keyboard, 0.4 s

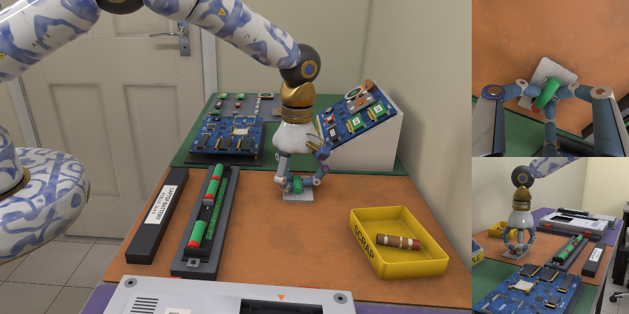R 112 399 659, 1 100 0, -99 1 11, 24, tips 0 -25 133, 15 9 133, -15 8 133. Camera 411, -1 45 89, 100 2 0

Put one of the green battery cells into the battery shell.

> x9 index -5 -3 0 middle 5 -3 0
